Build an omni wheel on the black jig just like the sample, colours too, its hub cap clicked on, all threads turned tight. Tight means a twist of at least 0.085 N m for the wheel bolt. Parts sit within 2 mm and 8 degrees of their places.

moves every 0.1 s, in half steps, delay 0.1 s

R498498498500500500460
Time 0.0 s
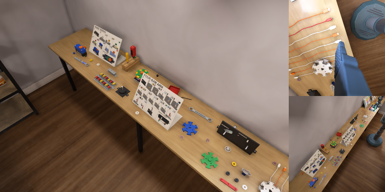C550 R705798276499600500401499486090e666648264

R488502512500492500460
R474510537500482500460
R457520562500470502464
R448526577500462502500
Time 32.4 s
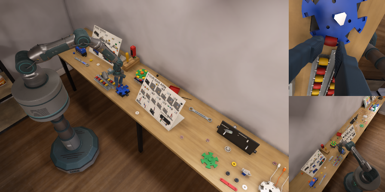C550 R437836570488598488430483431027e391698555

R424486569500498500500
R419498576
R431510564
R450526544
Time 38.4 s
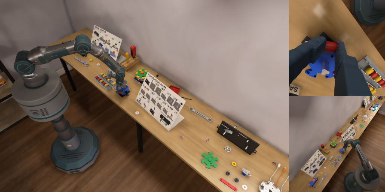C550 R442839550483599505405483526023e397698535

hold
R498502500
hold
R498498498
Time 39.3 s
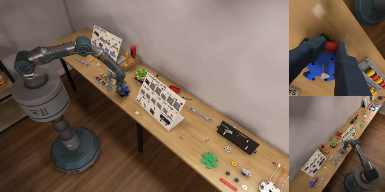C550 R442841550483598505405482526027e398700535

R498494498
R498468498
R494440503500496500503
R473426521500482498500
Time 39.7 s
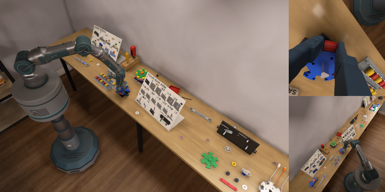C550 R442839550483598505405482526028e397699535

R446434541500464500500
R426460558500452500500
R419488566498444500500
R414510569498442502500
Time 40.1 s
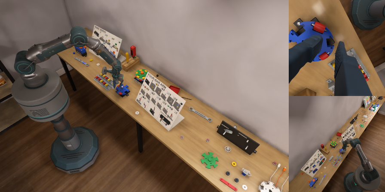C550 R433827557483599501402483505031e392685541

R416514568500442502500
R416516566500444502500
R416516566500444500500
R416518566500444500500
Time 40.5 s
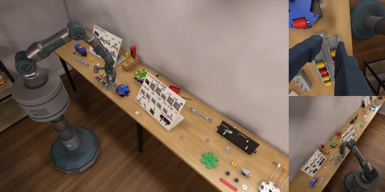C550 R416830571484598494408483466031e385682556

R421520563500446500500
R437530549500458502500
R456540531500472502500
R480540513502486502500
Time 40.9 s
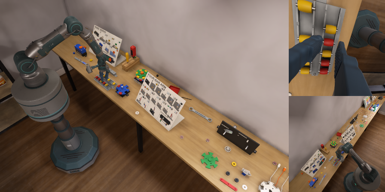C550 R401835584487598488426482435031e378684570

R492532503
R500516498
hold
hold
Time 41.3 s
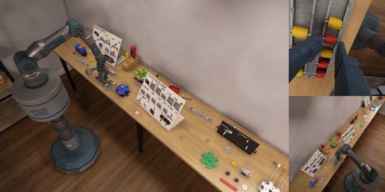C550 R398842586487598487431482430031e378690573

hold
R500510498
R499520496500502498500
R497524496
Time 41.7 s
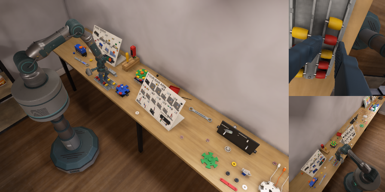C550 R399843586487598488431482430031e378690573

R498516498
R500508498
hold
R499500496500500500490
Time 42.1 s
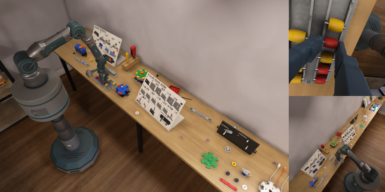C550 R399846586488599488430483431030e379694574

R498500498500500500470
hold
hold
hold
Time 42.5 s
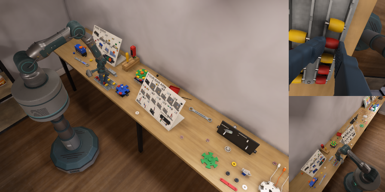C550 R399846586488599488430483431024e379694574

hold
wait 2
R497474496
R503452491500496502500
R530442471500476500500
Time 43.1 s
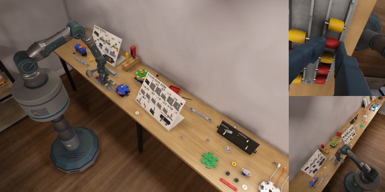C550 R398845586488599487430483431023e379693574

R558454446500452500500
R580464432500436500500
R586470429498432500500
R584474430498432498500
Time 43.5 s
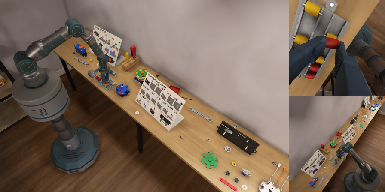C550 R409836577491599486452483414023e381685566

R582474430497432496500
R584474432499432496500
R581478434500436498500
R564498445498448498500
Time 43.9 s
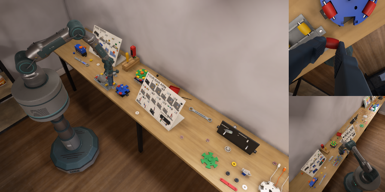C550 R426831564499599483498483401023e386683556

R545520462498464498500
R521532480500480498500
R507528493
R500514498
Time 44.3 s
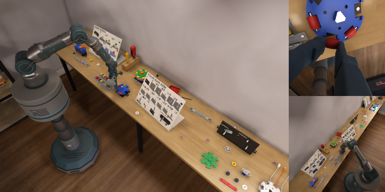C550 R436834556503599483525483405023e390687550

R498504498
hold
R498498498
R498498498
R496502499498502498500
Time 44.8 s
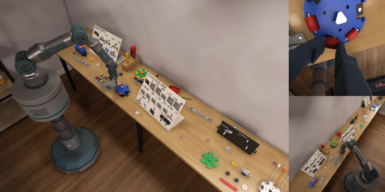C550 R436836556504599484526483405023e391689550

R493506497
R496510499
R498512498
R499514496
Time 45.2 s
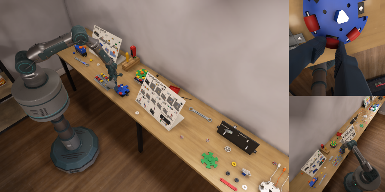C550 R436838556505598483525482405023e391690550

R497512494
R497508496
hold
hold
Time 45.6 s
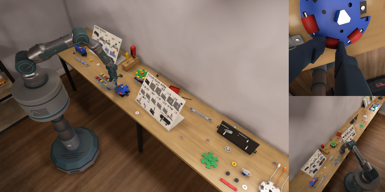C550 R436841555505598483525482405023e391693550

hold
R498496498500500500510
R497496496500500500504
hold
hold
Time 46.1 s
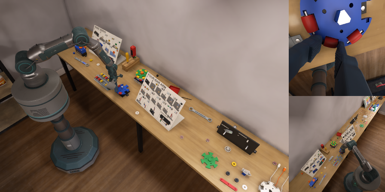C550 R436841555505598483525482405033e391693551

hold
R500498498
R500486498
R500462498
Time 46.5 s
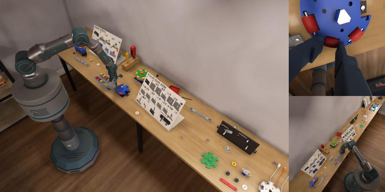C550 R436841555505598482525482405028e391693550

R485452519502512500503
R460464551502534500500
R440484579500550502500
R437494589500556502500
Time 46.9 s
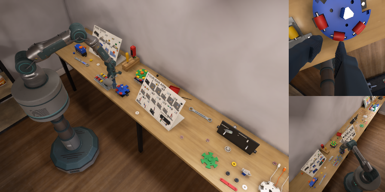C550 R431834562503598483510483402031e388686553

R437498589500556502500
R437500587500554502500
R437500587502554500500
R437500587502554500500
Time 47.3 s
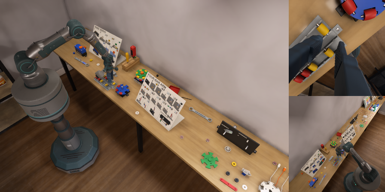C550 R419834580495598482472482406031e382687565

R437500585502554502500
R439500585502554502500
R449512573502546502500
R462528553502532502500
